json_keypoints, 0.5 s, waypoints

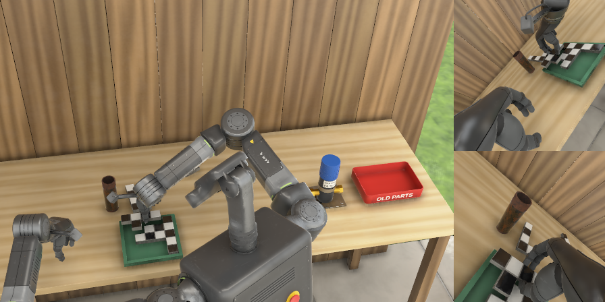R 496 -12 53, -1 0 -100, 87 -50 0, 24, tips 15 26 124, 24 66 125, 6 65 125, -10 43 56, -22 42 51. L 479 261 113, 0 -1 -100, -64 77 0, 37, tips 15 -20 125, 23 -73 125, 7 -72 125, -10 -40 66, -21 -39 59. Base. Camera -626 689 1420, 56 -51 -65, -66 -75 2
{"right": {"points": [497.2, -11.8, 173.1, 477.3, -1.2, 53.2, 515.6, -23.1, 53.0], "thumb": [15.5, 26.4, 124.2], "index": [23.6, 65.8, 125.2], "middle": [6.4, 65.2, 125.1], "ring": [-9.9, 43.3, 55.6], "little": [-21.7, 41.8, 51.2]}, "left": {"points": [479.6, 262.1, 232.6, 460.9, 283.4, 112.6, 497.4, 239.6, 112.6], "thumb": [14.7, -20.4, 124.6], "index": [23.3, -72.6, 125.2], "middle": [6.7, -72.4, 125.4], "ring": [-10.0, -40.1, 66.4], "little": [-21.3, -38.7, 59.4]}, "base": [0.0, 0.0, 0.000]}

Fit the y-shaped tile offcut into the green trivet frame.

{"right": {"points": [497.0, -12.3, 169.1, 484.0, -5.3, 49.1, 509.7, -19.8, 49.1], "thumb": [16.2, 42.4, 120.3], "index": [22.8, 58.6, 123.3], "middle": [6.0, 56.3, 122.0], "ring": [-10.0, 43.6, 55.4], "little": [-21.2, 41.5, 51.5]}, "left": {"points": [479.5, 261.9, 232.7, 460.9, 283.3, 112.7, 497.1, 239.7, 112.7], "thumb": [14.8, -20.2, 124.7], "index": [23.0, -72.1, 125.1], "middle": [6.6, -72.4, 125.4], "ring": [-10.1, -40.2, 65.6], "little": [-21.2, -38.6, 58.9]}, "base": [0.0, 0.1, 0.000]}
